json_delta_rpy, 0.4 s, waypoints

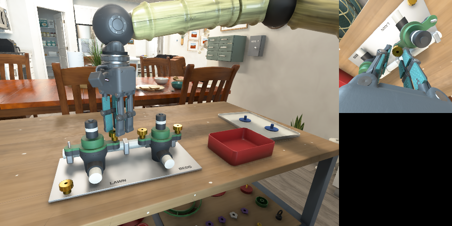R 667 277 921, 0 0 -100, 93 38 0, 31. Camera 221 424 1105, 79 -53 -31, -55 -83 4

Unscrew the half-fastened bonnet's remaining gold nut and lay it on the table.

{"arm": {"position": {"x": -11.4, "y": 0.6, "z": 0.1}, "rotation": {"roll": 0.0, "pitch": -0.1, "yaw": -47.8}}}
